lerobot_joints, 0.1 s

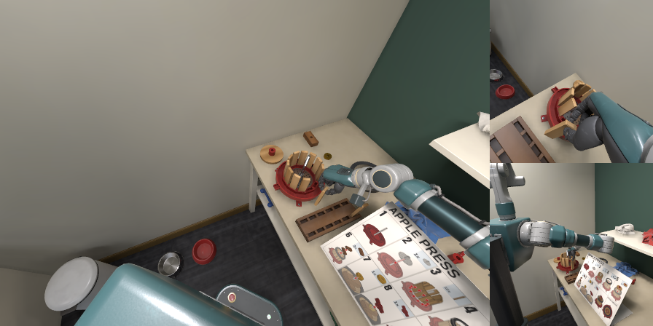R joints 60 50 -81 94 87 -42 -27, 536 -112 165, 0 1 -100, 46 89 1, 0, tips 15 37 123, 16 57 125, 7 44 69, -10 40 61, -21 40 55. Torso joints 849. Base. Camera 122 24 763, 55 23 -80, 39 -92 0
{"j1.pos": 60.5, "j2.pos": 50.4, "j3.pos": -81.4, "j4.pos": 93.9, "j5.pos": 86.8, "j6.pos": -42.2, "j7.pos": -27.2, "grip.pos": 0, "thumb_x.pos": 15.0, "thumb_y.pos": 37.0, "thumb_z.pos": 123.4, "index_x.pos": 16.2, "index_y.pos": 56.8, "index_z.pos": 124.7, "middle_x.pos": 6.5, "middle_y.pos": 44.3, "middle_z.pos": 69.0, "ring_x.pos": -9.7, "ring_y.pos": 40.0, "ring_z.pos": 60.8, "little_x.pos": -20.7, "little_y.pos": 39.9, "little_z.pos": 54.8, "t1.pos": 849.4, "forward.pos": 0.0, "left.pos": 0.0, "turn_left.pos": 0.0}

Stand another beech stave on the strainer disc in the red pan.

{"j1.pos": 62.0, "j2.pos": 41.6, "j3.pos": -77.9, "j4.pos": 77.8, "j5.pos": 98.2, "j6.pos": -49.5, "j7.pos": -47.3, "grip.pos": 0, "thumb_x.pos": 16.1, "thumb_y.pos": 49.1, "thumb_z.pos": 119.2, "index_x.pos": 18.2, "index_y.pos": 44.8, "index_z.pos": 120.7, "middle_x.pos": 6.5, "middle_y.pos": 44.3, "middle_z.pos": 66.9, "ring_x.pos": -9.7, "ring_y.pos": 39.9, "ring_z.pos": 58.5, "little_x.pos": -20.7, "little_y.pos": 39.8, "little_z.pos": 53.0, "t1.pos": 849.5, "forward.pos": 0.0, "left.pos": 0.0, "turn_left.pos": 0.0}
